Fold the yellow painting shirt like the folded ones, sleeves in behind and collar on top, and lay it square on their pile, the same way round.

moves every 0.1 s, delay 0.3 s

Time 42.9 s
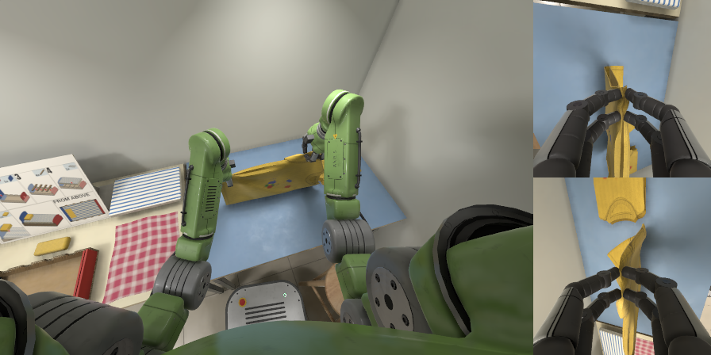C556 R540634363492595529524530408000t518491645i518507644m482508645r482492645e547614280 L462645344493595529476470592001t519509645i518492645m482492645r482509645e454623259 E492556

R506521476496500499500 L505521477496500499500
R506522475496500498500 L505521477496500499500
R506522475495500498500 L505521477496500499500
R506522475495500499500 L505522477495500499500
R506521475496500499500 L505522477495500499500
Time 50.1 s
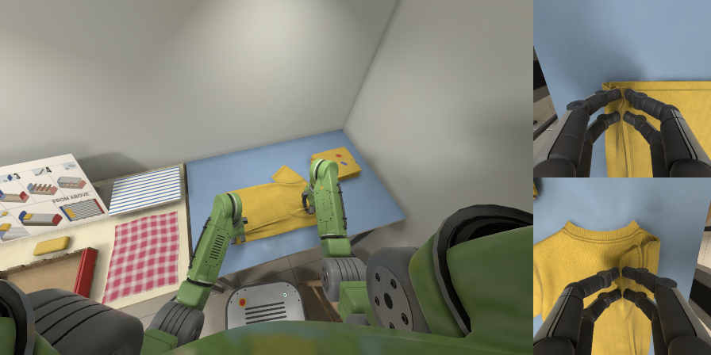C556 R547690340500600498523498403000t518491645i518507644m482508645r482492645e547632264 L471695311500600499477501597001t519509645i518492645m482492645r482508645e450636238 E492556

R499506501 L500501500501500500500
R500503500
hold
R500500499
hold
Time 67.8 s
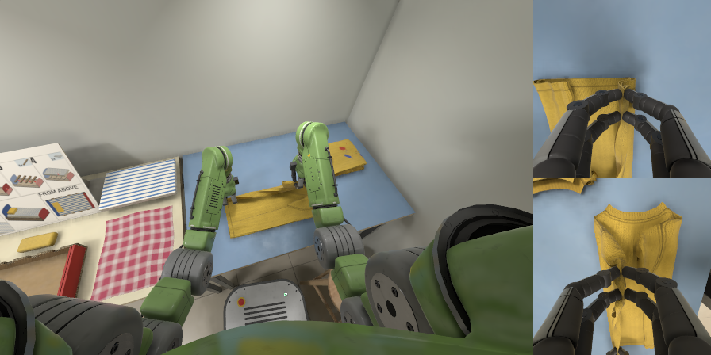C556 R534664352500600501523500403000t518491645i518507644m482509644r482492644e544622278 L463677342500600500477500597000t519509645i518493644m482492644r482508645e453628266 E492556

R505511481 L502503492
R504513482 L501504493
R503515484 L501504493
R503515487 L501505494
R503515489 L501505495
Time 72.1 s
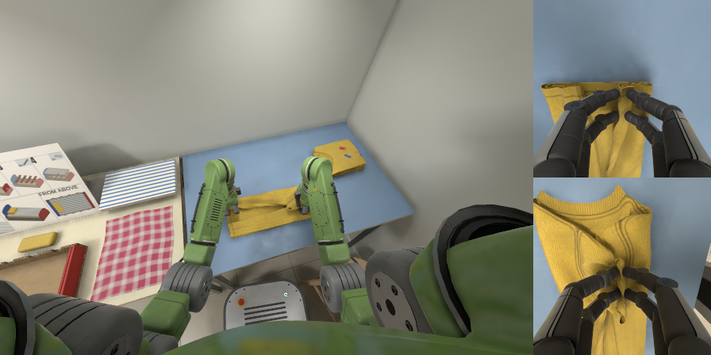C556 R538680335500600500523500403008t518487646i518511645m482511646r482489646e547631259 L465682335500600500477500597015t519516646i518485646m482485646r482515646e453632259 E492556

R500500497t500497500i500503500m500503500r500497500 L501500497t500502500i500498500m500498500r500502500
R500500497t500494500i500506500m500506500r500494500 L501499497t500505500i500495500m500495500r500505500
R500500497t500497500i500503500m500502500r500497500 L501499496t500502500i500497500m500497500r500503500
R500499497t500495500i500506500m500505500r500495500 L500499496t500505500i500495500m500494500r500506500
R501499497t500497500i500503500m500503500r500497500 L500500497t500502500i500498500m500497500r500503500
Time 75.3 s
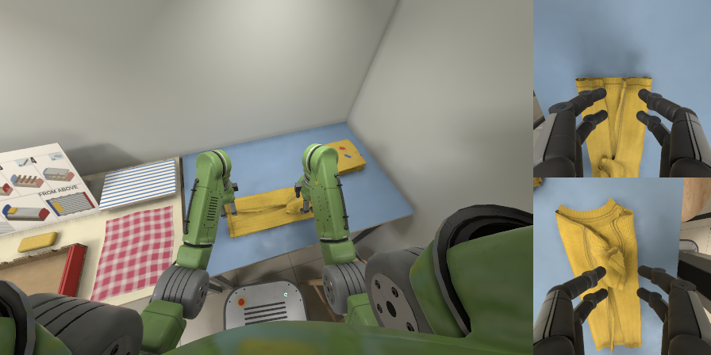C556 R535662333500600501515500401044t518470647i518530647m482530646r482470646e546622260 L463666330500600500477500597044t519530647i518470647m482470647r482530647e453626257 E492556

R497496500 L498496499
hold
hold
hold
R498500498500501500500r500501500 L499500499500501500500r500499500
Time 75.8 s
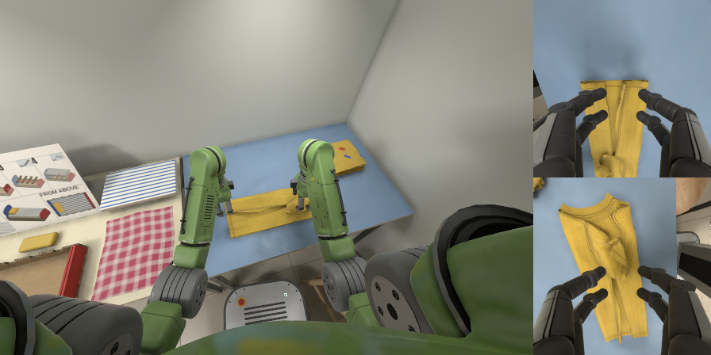C556 R532659333500600500509500400044t518470647i518530647m482530646r482470646e546621261 L461663329500600500477500597044t519530647i518470647m482470647r482530647e452625257 E492556

R496500497500503500500 L499500499500503500500
R492499496500505500500e499497498 L498501499501505500500
R487499495500507500500t500501500i500499500m500499500 L497501500501507500500t500499500i500502500m500502500r500498500
R483500493500510500500 L496501500501510500500i500501500m500501500r500499500
R480501492500512500500 L495501500501512499500
R477500491500514500500 L494502501501513499500
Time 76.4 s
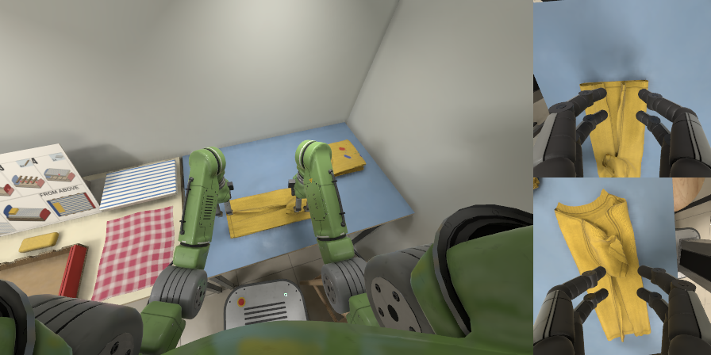C556 R529660332500600500503500400044t518470647i518530647m482530646r482471646e545620260 L460664330500600501483499599044t519530647i518470647m482471647r482529647e452625256 E492556

R475500490500515500500i500499500r500501500 L494502501501515499500
R473501490500516500500 L493503501501516500500e498495498
R473502490500516500500 L493503501501517500500
R473502490500516501500 L493503502502517499500
R474503490500516501500t500501500i500499500m500499500r500501500 L493503501501517499500t500499500i500502500m500502500r500498500
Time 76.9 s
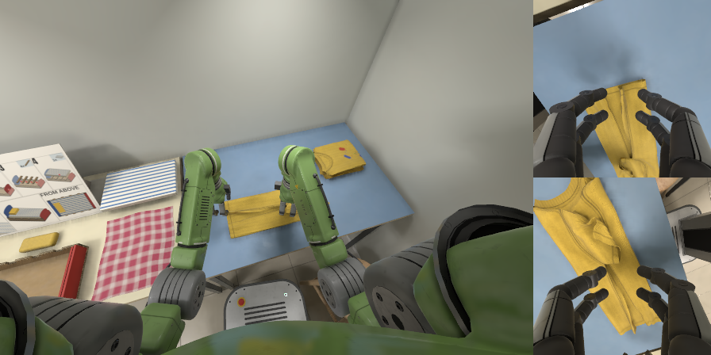C556 R517661327501600500477500403042t518471647i518529647m482529646r482471646e544623260 L458665330502600502508498600042t519529647i518471647m482471647r482529647e451625256 E492556

R474503490500516501500 L493502501501516500500i500501500m500501500r500499500
R474503491500516501500 L493502501501517500500
R475503491500516500500 L493503501502517499500
R476503491500516500500i500499500r500501500 L493503501502517499500
R477504490500515501500i500499500 L493503502502517500500
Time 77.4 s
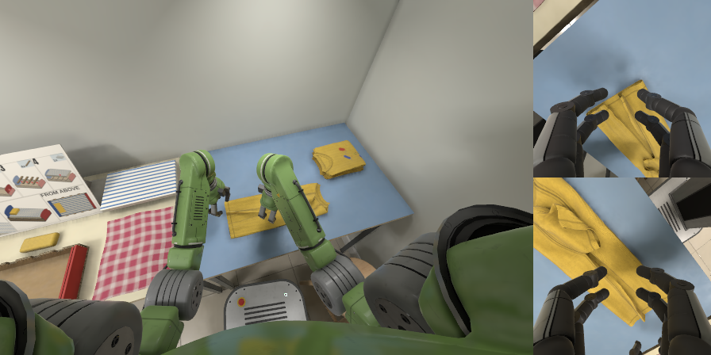C556 R503663323500600500450501413040t518472647i518528647m482528646r482472646e541627261 L454667332503600503538496592040t519528647i518472647m482472647r482528647e450624255 E492556

R477505491500515501500i500500501 L493502502501517500500
R477505491500515501500i500501500 L494502502501517499500
R478505492500515500500i500499500 L494502501501516499500t500499500i500502500m500502500r500498500
R478506492500515500500t500501500i500500499m500499500 L493503501501516499500i500501500m500501500r500499500
R478507492500515501500 L493503501502517500500
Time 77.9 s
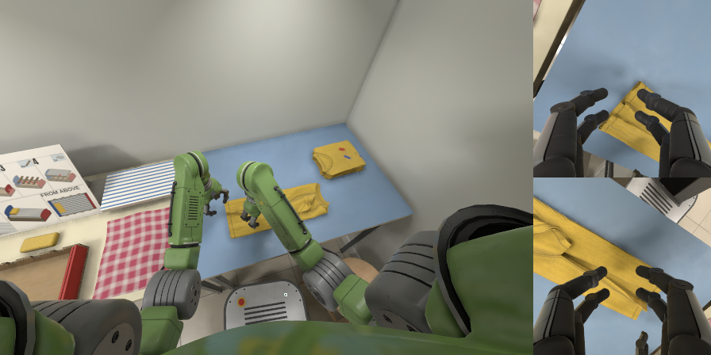C556 R491665318500600501428501431040t518472647i518528647m482528646r482473646e537631263 L450669333506600503565494576040t519528647i518472647m482472647r482528647e449624256 E492556

R479509492500514501500 L493503502502517500500m500499500
R480512492500514501500 L493502501501517500500m500500499
R482515493500513501500t500504499i500495499m500495499r500506499 L493502501501516499500m500500499
R483517494500512501500t500501500i500499500m500499500r500501500 L494503501501515499500m500501500
R485517494500511500500r500499500 L495502501501514500500m500500501
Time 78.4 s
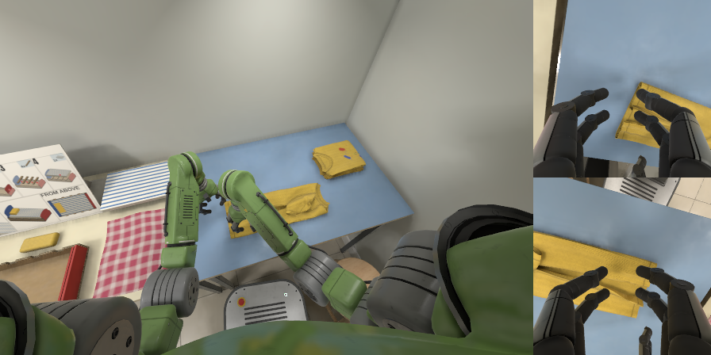C556 R479670314500600500412501452039t518473647i518527646m482527646r482473646e532635266 L447671334508600503584491553038t519527647i518473647m482473647r482527647e448623256 E492556

R487516494500510500500i500501501r500498501 L496502501501513500500i500501500r500499500
R489514495500509501500 L497501501501511500500t500499500
R491511496500507501500 L497501500501509499500
R495507497500505500500 L498500500501506500500
R498504498500503500500 L499500500500503500500
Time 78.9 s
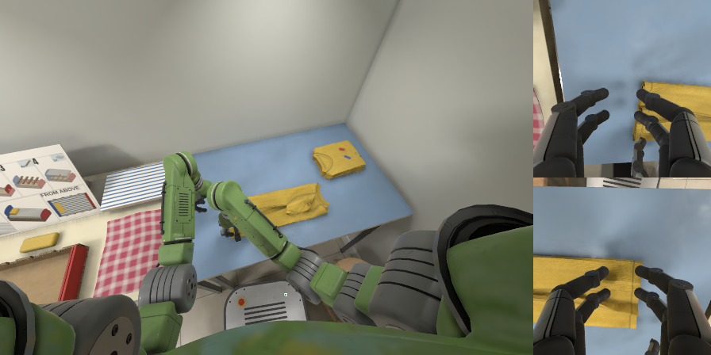C556 R472679312500600500404500470036t518474646i518526646m482526646r482474647e529640266 L444673335510599503595490531037t519527647i518474647m482473647r482526647e448622257 E492556

hold
R500500499
hold
hold
hold
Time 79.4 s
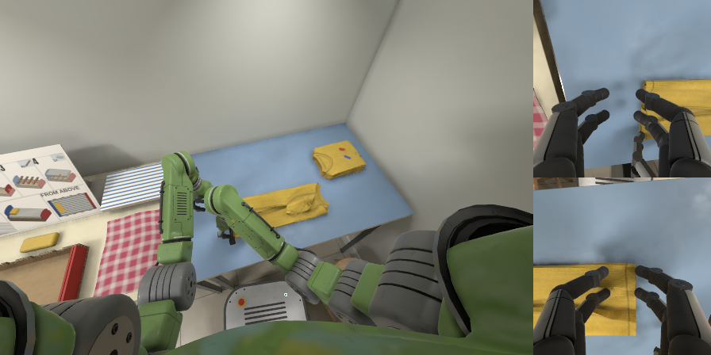C556 R470681311500600500403500475036t518474646i518526647m482526646r482474647e528640266 L443673335510599502596489525036t519526647i518474647m482473647r482526647e447622258 E492556

hold
hold
R502500500
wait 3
R501501500e500506501 Le500505500
R502504500
R502506500
R502506501
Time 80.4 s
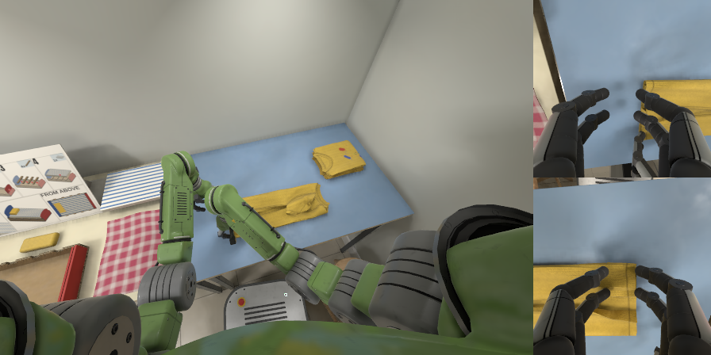C556 R470681311500600500403500475036t518474646i518526647m482526646r482474647e528640266 L443672335510599503596489525036t519526647i518474647m482473647r482526647e447622258 E492556

R502507501
R501507500
R501506500
R501505499
hold
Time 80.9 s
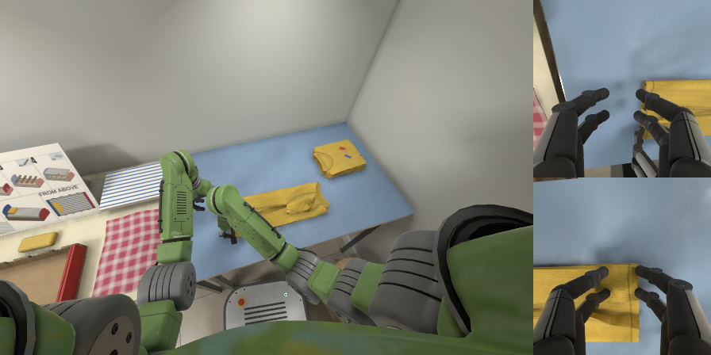C556 R471684312500600500403500475036t518474646i518526647m482526646r482474647e529641266 L443671335510599502596489525036t519526647i518474647m482473647r482526647e447621258 E492556

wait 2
Rt500501500i500498500m500498500r500501500
Rt500506499i500491498m500492499r500509498
Rt500512496i500482494m500483495r500518494
Rt500515495i500479492m500479492r500522492
Rt500508498i500489497m500488497r500512497
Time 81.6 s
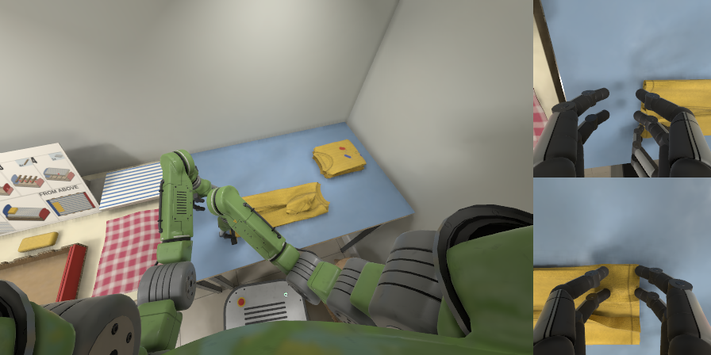C556 R470684312500600500403501475034t518475646i518525647m482525646r482475646e529641266 L443671335510599502596489525036t519526647i518474647m482473647r482526647e447621259 E492556

R501500499t500502501i500499501m500498501r500502501
Rt500499502i500503503m500501502r500500502
Rt500497502i500505503m500503502r500497502
Rt500494502i500509503m500507502r500492503
Rt500491502i500512503m500510502r500489503
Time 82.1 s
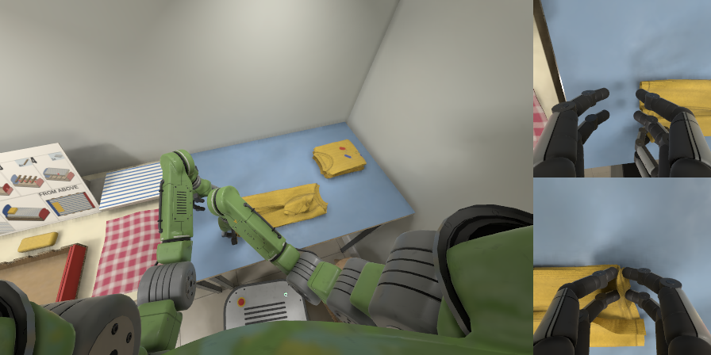C556 R471685312500600500403500475006t518487644i518509642m482512643r482489643e529641266 L443671335510599502596489525036t519526647i518474647m482473647r482526647e447621258 E492556

Rt500492502m500509502r500489503
Rt500493502m500508502r500490502
Rt500496501i500501500m500504501r500493502
Rm500502501r500494502
Rt500501500i500498500m500499500r500499501
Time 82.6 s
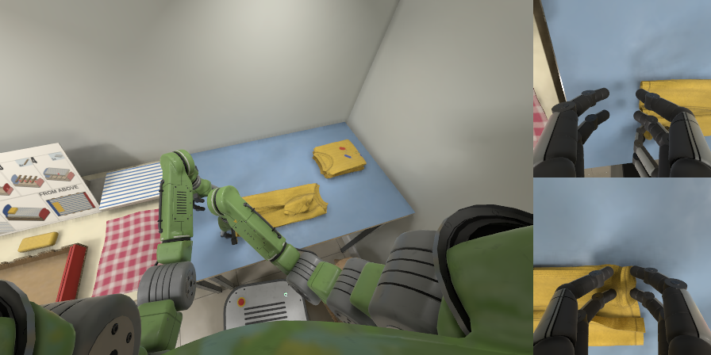C556 R471685312500600500403500475026t518479646i518521646m482521646r482481646e529641266 L443671335510599502596489525036t519526647i518474647m482473647r482526647e447621258 E492556

Rt500505499i500492498m500492498r500506499
Rt500516495i500478492m500478492r500521493
Rt500524490i500468484m500467484r500532484
Rt500518492i500476488m500476488r500524488
Rt500509497i500489496m500486495r500514495
Rt500507498i500490497m500488496r500512496
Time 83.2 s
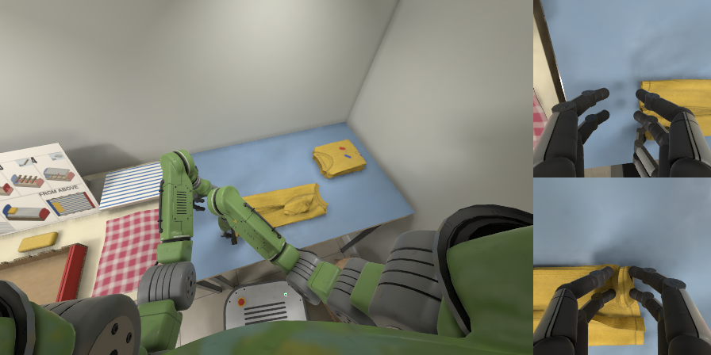C556 R471685312501600500403501475004t518488644i518508642m482510643r482490643e529641266 L443671335510599502596489525036t519526647i518474647m482473647r482526647e447621258 E492556

Rt500502500i500498500m500496499r500504499
Rt500493504i500511505m500507504r500491504
Ri500513505m500508504r500490504
Rt500500501i500499501m500498500r500501501
Rt500507497i500486495m500488495r500511496
Rt500512495i500479491m500482492r500517493
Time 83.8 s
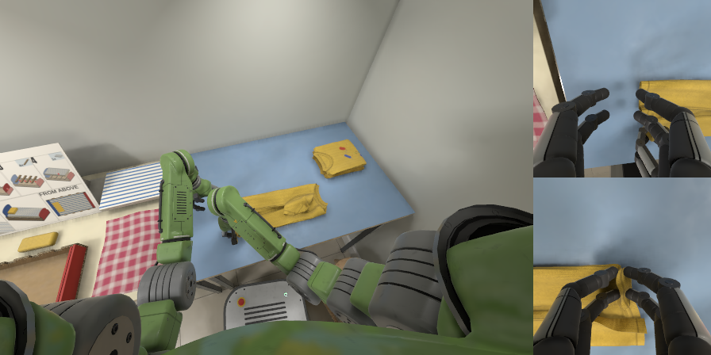C556 R471685312500600500403500475013t518486646i518515647m482514646r482487645e529641266 L443671335510599502596489525036t519526647i518474647m482473647r482526647e447621258 E492556

Rt500512495i500481491m500482492r500518492
Rt500510496i500486493m500484493r500515493
Rt500516493i500477488m500475487r500523488
Rt500518491i500475485m500472485r500526486
Rt500521489i500470481m500468481r500530482
Rt500522488i500469480m500467480r500531481
Rm500467479
Rr500532480
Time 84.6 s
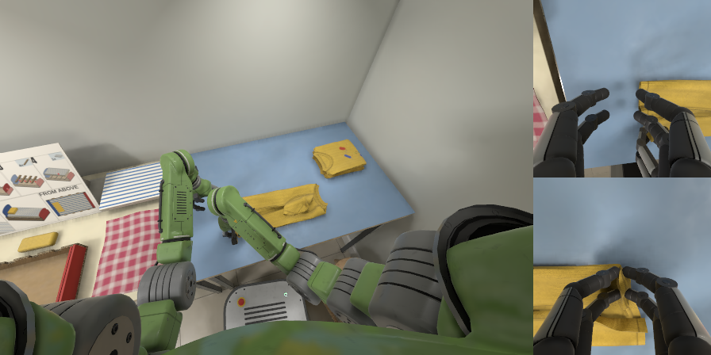C556 R471685312500600500403500475001t518491645i518508644m482510645r482492644e529641266 L443671335510599502596489525036t519526647i518474647m482473647r482526647e447621258 E492556

Ri500468479
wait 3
R501501499500500502500 L503500500
R501501499500500503500 L505500500500500501500
R501500499499500505500 L509501501
R501500499498500507500 L513502501500500502500
R502500499498500508500 L516503502500500502500
R502500499498500509500 L517504502500500502500
R502500499498500509500 L517504502500500502500
R501500499498500509500 L516505502500500502500
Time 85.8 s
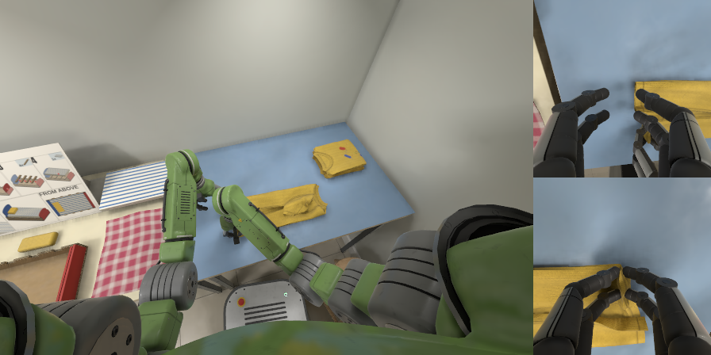C556 R471685312492600498403492475001t518491645i518508645m482510645r482492644e532642264 L447672336508600502596491525036t519526647i518474647m482473647r482526647e449622259 E492556

R501500499498500508500 L514506502499500502500
R501499499498500507500 L513507501
R501499500499500506500 L511507501500500501500
R501500499499500505500 L509508501500500501500
R501500499499500504500 L508508501
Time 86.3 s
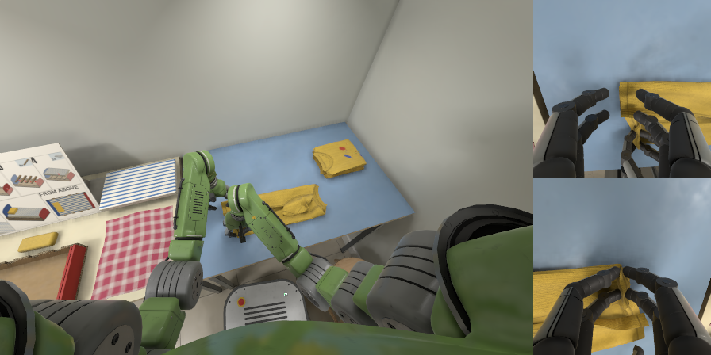C556 R471684312478597495406477476001t518491644i518508645m482510645r482492644e537644262 L455675338505600501597495525036t519526647i518474647m482473647r482526647e451623261 E492556

R500500499499500503500 L507509500500500501500
R500500499499500503500 L506510500
L505511500
R501500499500500502500 L503511499500500501500
L502509499
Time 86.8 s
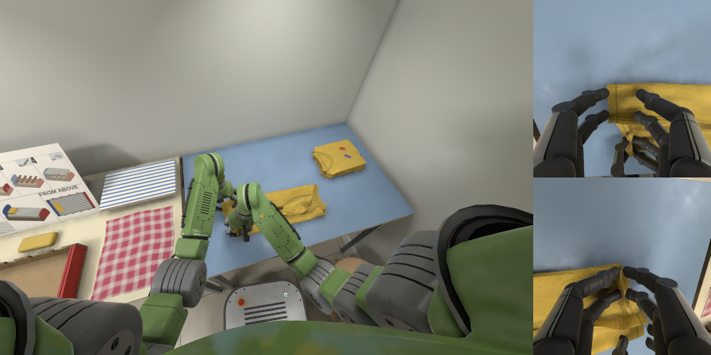C556 R471684312471595493408470476001t518491644i518508645m482510645r482493644e539644261 L459680338503600501597497525036t519526647i518474647m482473647r482526647e452625261 E492556

L502507499
L501504500
L501503499r500501500
R500500500
hold
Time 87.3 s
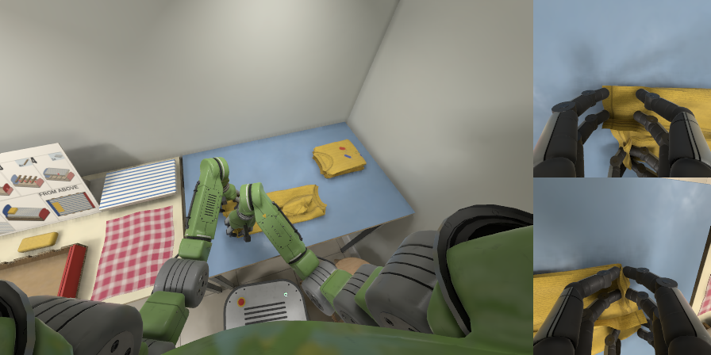C556 R471684312469595492408468476001t518491644i518508645m482510645r482493644e539644261 L460684339502600501597498525036t519526647i518474647m482473647r482525647e452626262 E492556

Lm500501500r500501500
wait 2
Lt500497499i500504499m500504499r500496499
L501503499t500490497i500514496m500513496r500486496
L502503499t500482494i500526490m500526491r500474490
L502502499t500475490i500535483m500534484r500465483
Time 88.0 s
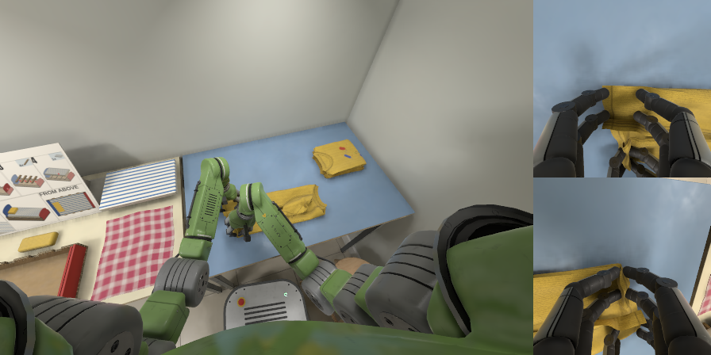C556 R471684312469595492408468476001t518491644i518508645m482510645r482493644e539644261 L461684339501600501597498525035t519525646i518475646m482475646r482525646e452626262 E492556

L502500499i500526487m500526488r500474487
Lt500490497i500513495m500516494r500484494
L502499499t500494499i500508498m500511497r500489497
L502500500t500496500i500506499m500508498r500491498
Lt500497500i500505500m500507499r500493499
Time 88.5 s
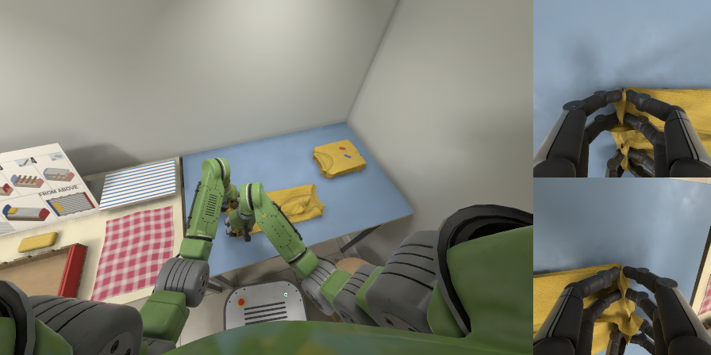C556 R471684312469595492408468476001t518491644i518508645m482510645r482493644e539644261 L461685339502600501597498525002t519511642i518493641m482490642r482509642e453626262 E492556

L502500500
Li500504500m500506499r500494499
L502501499t500496499i500505499m500507498r500493498
hold
L502501499t500494498i500507497m500510497r500491497
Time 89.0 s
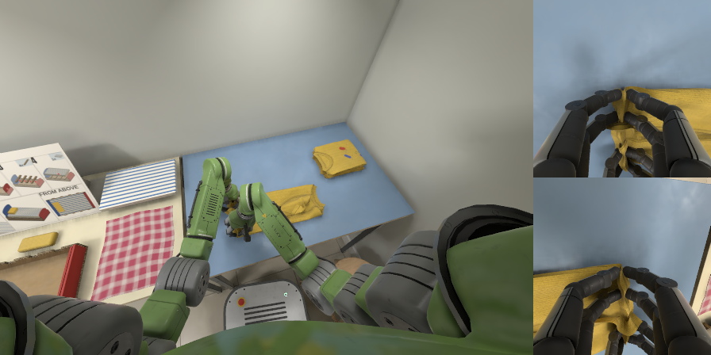C556 R471684312469595492408468476001t518491644i518508645m482510645r482493644e539644261 L462685339502600501597498525003t519512645i518492644m482489645r482509644e453626262 E492556

Lt500488495i500514493m500518492r500484492
L502501499t500485493i500519490m500522489r500479489
L502501500t500480489i500527484m500530483r500471483
hold
L501501499t500480490m500529484r500472484
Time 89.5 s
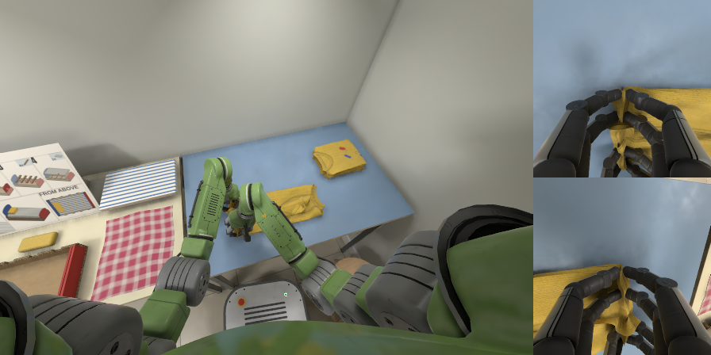C556 R471684312469595492408468476001t518491644i518508645m482510645r482493644e539644261 L463684339502600501597498525002t519510645i518493644m482490645r482509644e453626262 E492556

Lt500479489i500528483m500530482r500470482
Lt500478488i500530482m500532481r500469481
Li500530481
Lm500532480r500468480
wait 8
R501498499 L501500499
R501496500 L502498499
R502494500 L503494500500500499500
R503491500 L504491500
R505488500 L505487501501500499500
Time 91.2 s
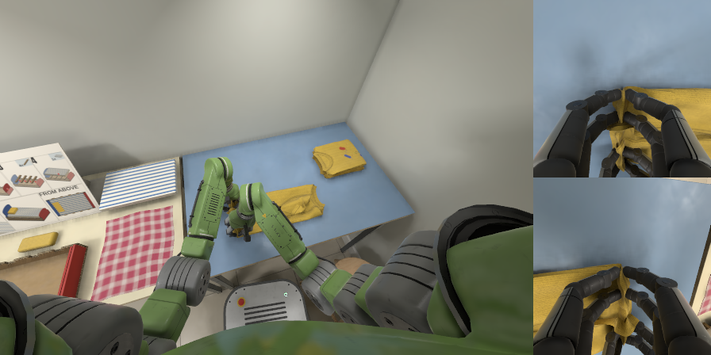C556 R471684312469595492408468476001t518491644i518508645m482510645r482493644e539644261 L464684339502600501597498525001t519510645i518492644m482490644r482508644e453626262 E492556

R507485501 L506485500501500499500
R509484501 L508482501500500498500
R510483501 L510481502500500498500
R511482502 L511480503501500498500
R512482503500500499500 L512481502501500498500
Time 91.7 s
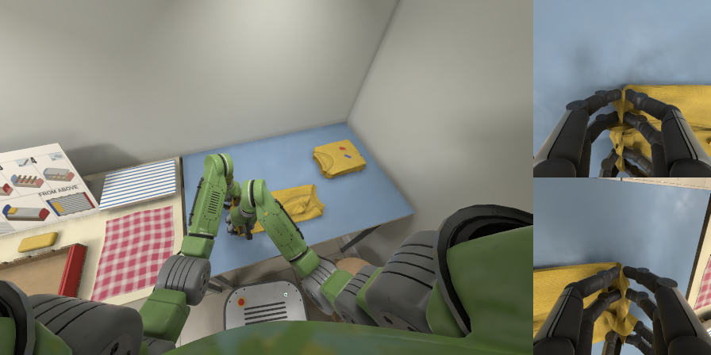C556 R473678313469595492408468476001t518491644i518508645m482510645r482493644e539644261 L466679340504600501597496525001t519510645i518492644m482490644r482508644e454624263 E492556

R513483502 L513482502500500498500
R514484502500500499500 L514483502500500498500
R515485503500500499500 L515484503500500497500
R516486503500500499500 L516485503501500497500
R517487504500500499500 L518486504
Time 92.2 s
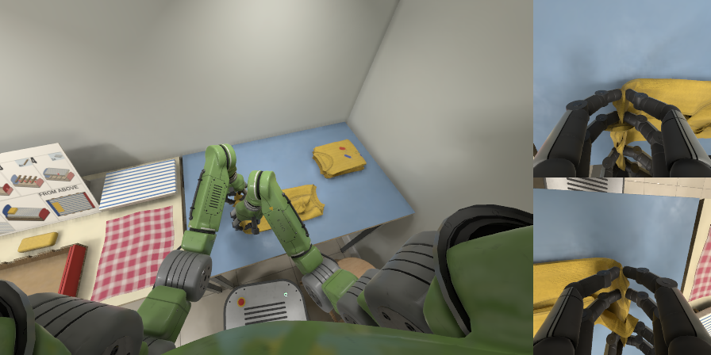C556 R480669314469595493408469476001t518491644i518508645m482510645r482493644e540642262 L472669341507600502597492525001t519510645i518492644m482490644r482509644e455621265 E492556

R519487504500500498500 L519486504501500498500
R521487504 L520486504501500497500
R522487503 L521487504501501497500
R522488504501500499500 L522488504501500497500
R522488505501500498500 L523489504
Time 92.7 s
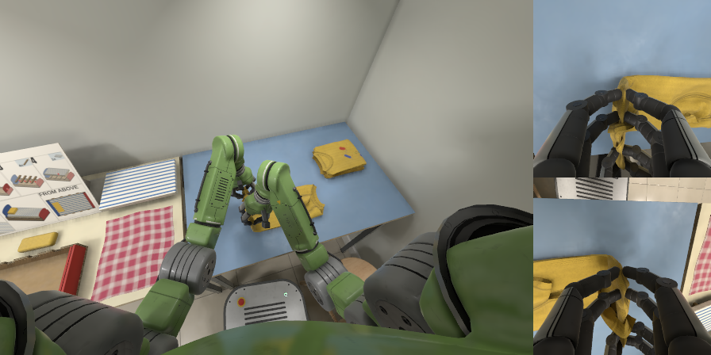C556 R489662316471596493407470476001t518491644i518508645m482510645r482493644e541637262 L481662344511599503596488525001t519510645i518492644m482490644r482509644e458618269 E492556

R523490505 L523490504500500498500
R523492504500500498500 L523492505500500498500
R522494504 L523494505501500498500
R522496504501500498500 L523495504501500498500
R522498504 L522497504
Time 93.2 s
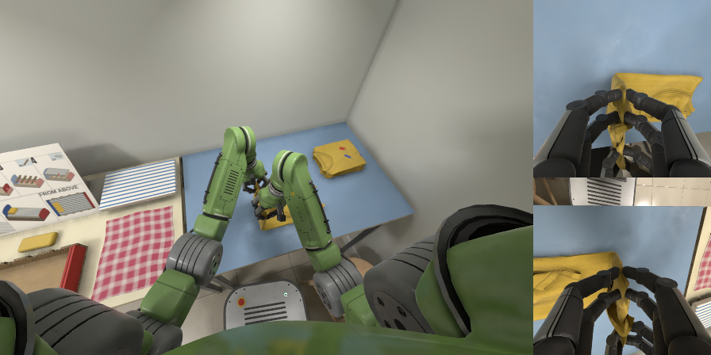C556 R500656319473596493407472476001t518491644i518508645m482510645r482493644e544628259 L493656346515599504596484525001t519510645i518493644m482490644r482509644e462615274 E492556

R522500504501500498500 L522499504
R522502505 L522502504
R522503505500500497500 L522503504
R523504504501500497500e502490496 L523504505501500499500e506500505
R523506504501500497500 L523505505
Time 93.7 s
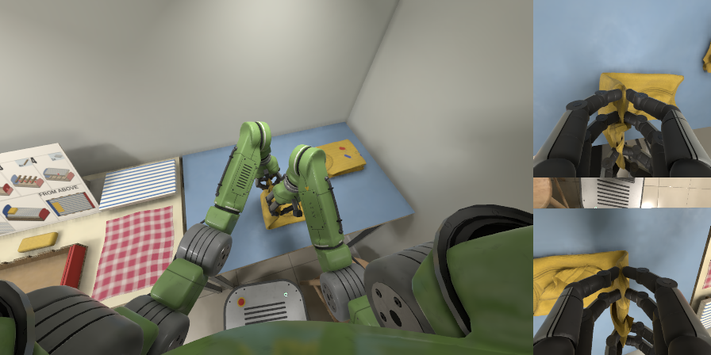C556 R512655322476597494406475476001t518491644i518508645m482510645r482493644e546624257 L505655349517598504595483525001t519510645i518493644m482490644r482509644e467614278 E492556

R522507504501500498500 L523506504
R522507504501500498500 L522507503500500499500
R522507504501500497500 L521507504
R521508504 L521508504
R519509504500500498500 L520509504501500499500
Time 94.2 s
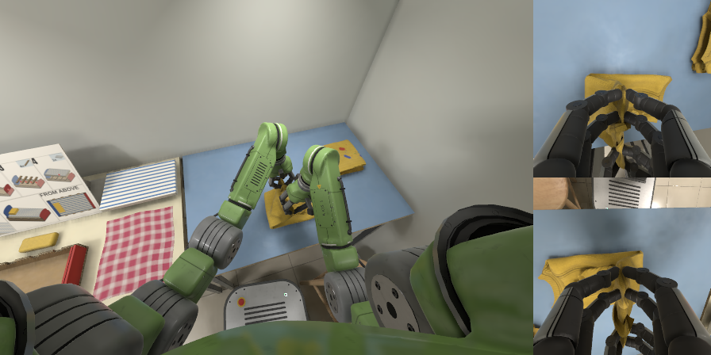C556 R524659325479598495405479476001t518491644i518508645m482510645r482493644e547623255 L517659352517598504595482525001t519510645i518493644m482490644r482509644e473614282 E492556

R518509503501500498500 L519509504
R518510503501500497500 L518510503
R517511503 L517510503501500499500
R515513503 L515513503501500498500
R514515503501500498500 L514514503
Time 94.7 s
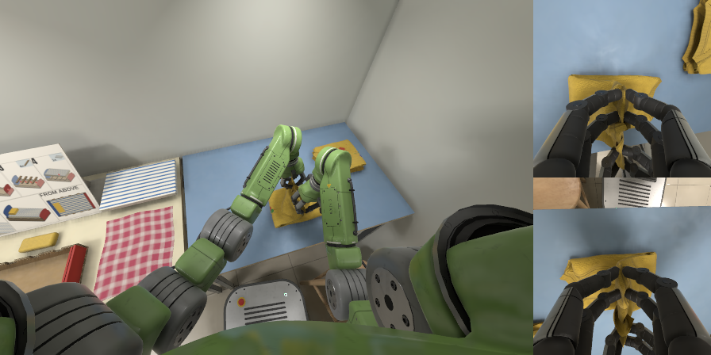C556 R535664327483598496405482476001t518491645i518508645m482510645r482492644e547624256 L528664355518598505595481525001t519510645i518493644m482491644r482509644e479612286 E492556

R513516503 L513516502
R512516502e501505501 L512516502501500498500i500530481
R511516502500501499500e501503501 L510516502
R509514501 L509514501
R507511501501500499500 L507511501
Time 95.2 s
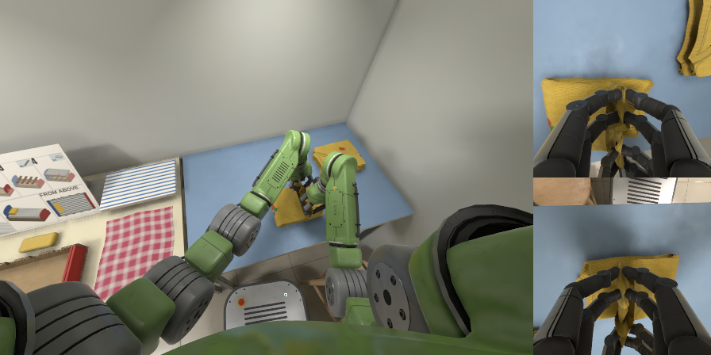C556 R543672329485599496404485475001t518491645i518508645m482510645r482492644e548627256 L536671357520598505595480524001t519510645i518493644m482491644r482509644e483612288 E492556

R506510501 L505509500500500499500
R504507500 L503507500
R501504499500500499500 L502504500501500499500
R500501499
hold
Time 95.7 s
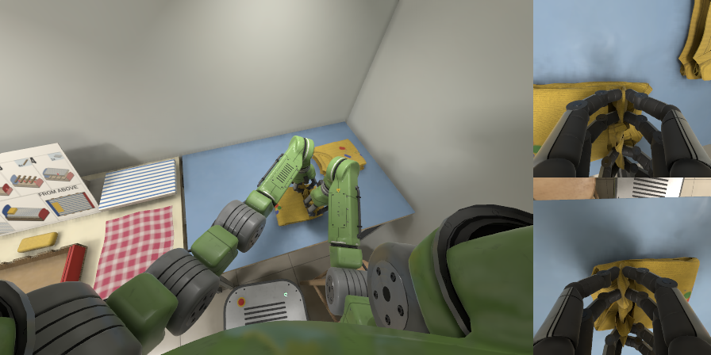C556 R548678330486599497404485476001t518491645i518508645m482510645r482492644e548628257 L540677358521598505594478524001t519510645i518493644m482491644r482509644e485611290 E492556

hold
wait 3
R498500499
hold
hold
R499499499
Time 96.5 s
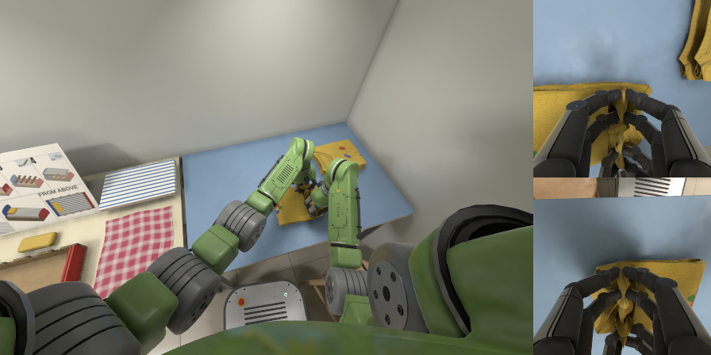C556 R548678331487599497404486476001t518491645i518508645m482510645r482492644e548628257 L541678358522597506594477524001t519510645i518493644m482491644r482509644e485611290 E492556

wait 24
R500500499t500517491i500474485m500472484r500525486 L500499499t500480489i500527484m500528483r500471483
R501500499501500499500t500506498i500490495m500488495r500510496 L501499500t500486493i500520490m500521489r500479489
R502500500501500498500t500495501i500505501m500502500r500495501 L502500500t500497499i500504499m500506498r500494498
R502500500500500497500t500491502i500511502m500508501r500489502 L503499500500500500500t500507502i500491503m500493502r500508502
R502501500500500497500t500493502i500509502m500506501r500491502 L503499499m500493502
R502501500501500498500t500492501i500510501m500509501r500490501 L503499499t500511501i500485502m500488501r500512501
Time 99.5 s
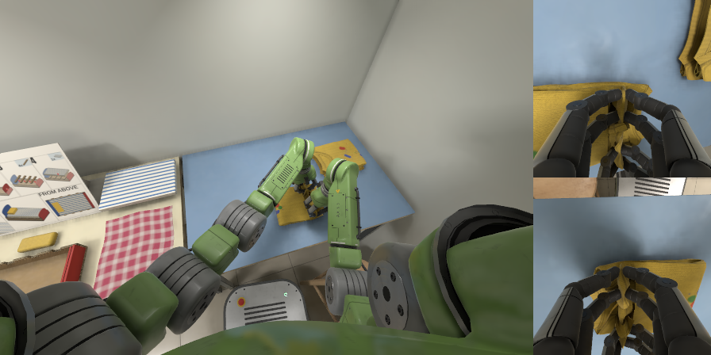C556 R548679331487599497404487476001t518490645i518508645m482511646r482492645e548628256 L541678358522597506594478524002t519510645i518493644m482490645r482509645e485611290 E492556

R503501500501500498500t500497500i500504500m500504500r500496500 L502500499t500503500i500494501m500495501r500505501
R503500499501500498500t500495500i500506500m500506500r500495500 L502499500500500501500t500505500i500493500m500494500r500506500
R502500499501500498500t500498500i500503500m500503500r500498500 L502499500t500502500i500498500m500497500r500503500
R502501500501500498500t500495500i500506500m500506500r500495500 L503499500t500506500i500494500m500494500r500506500
R502501500500500497500t500498500i500502500m500503500r500498500 L503500499t500502500i500498500m500498500r500502500
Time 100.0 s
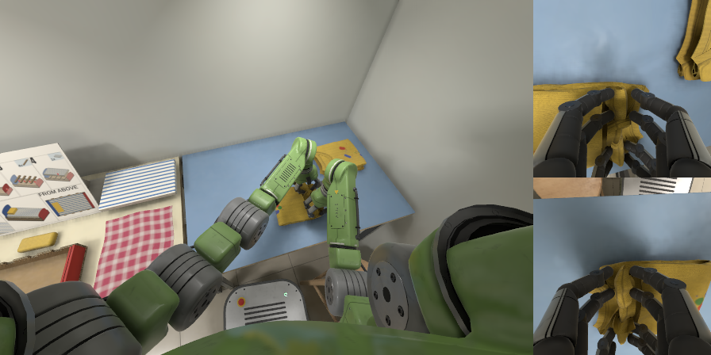C556 R550680331492600498403491475024t518480647i518520646m482520646r482480646e548629256 L543679358521598506594478524024t519520647i518480647m482480647r482520647e487609291 E492556

R502501500500500497500t500494500i500505500m500506500r500494500 L503500499t500505500i500494500m500495500r500505500
R502501500t500497500i500502500m500503500r500497500 L502500500t500502500i500497500m500498500r500502500
R501500499501500499500t500494500i500506500m500506500r500494500 L501499500500500500500t500506500i500494500m500494500r500506500
R501500499501500499500m500505500
Rm500505500
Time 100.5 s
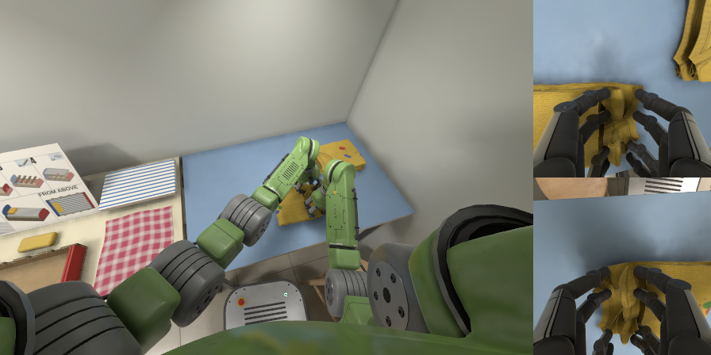C556 R551680331496600499403495475036t518474647i518526647m482526646r482474646e548629256 L545679359520598505595479524036t519526647i518474647m482474647r482526647e488607292 E492556

hold
R499499499m500503501
L500499499
Rm500501501
hold
Rm500499500
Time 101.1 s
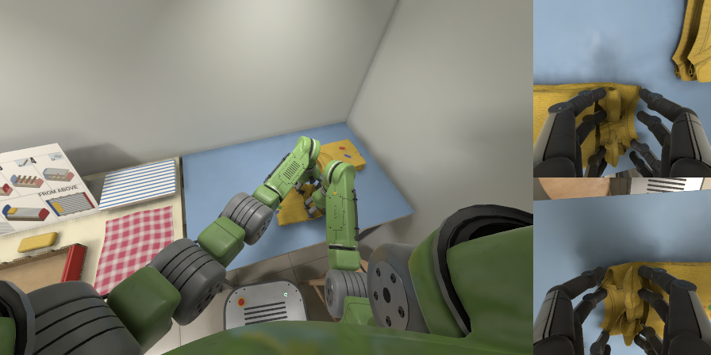C556 R552681332496600500403496475046t518469647i518531647m482533647r482469647e548629256 L545679359520598505595479524046t519531647i518469647m482469647r482531647e489607293 E492556

hold
Rm500499499 L498499499
Rm500499499
hold
Rm500499500
L499499498
hold
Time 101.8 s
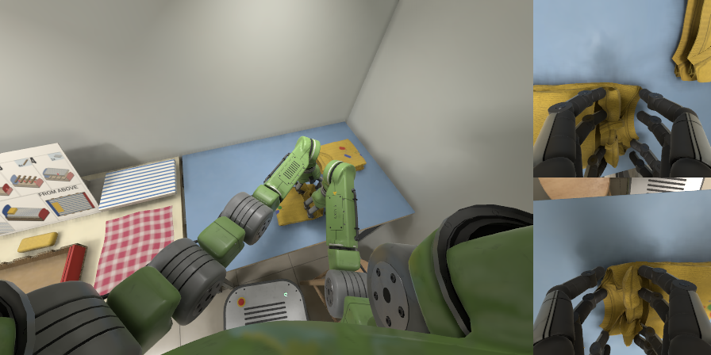C556 R552681332496600500403496475046t518469647i518531647m482531646r482469647e548629256 L545679359520598505595479524046t519531647i518469647m482469647r482531647e489607293 E492556

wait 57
R500499499 L500499499
R502499500500500499500 L502499500
R504500500 L504498500500500499500
R505500501 L505498500
R506500501 L506499500501500498500
R507499501500500499500 L506499500
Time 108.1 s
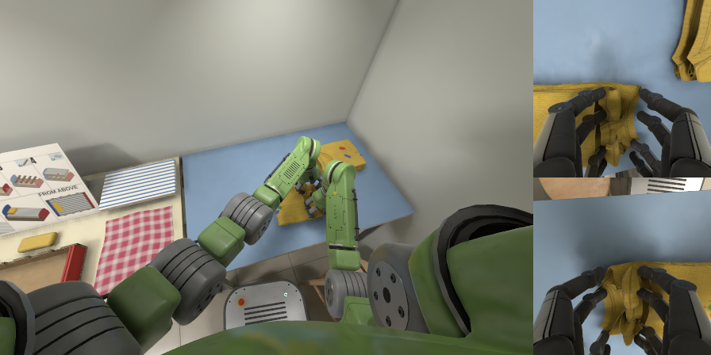C556 R553680332497600499403497475046t518469647i518531647m482531646r482469647e548629256 L546679359520598505595479524046t519531647i518469647m482469647r482531647e489606293 E492556

R507499501 L506499500
R506499501501500499500 L507498500501500498500
R507500501 L507499500
R507500501500500499500 L507499500500500498500
R507500501500500499500 L507499500
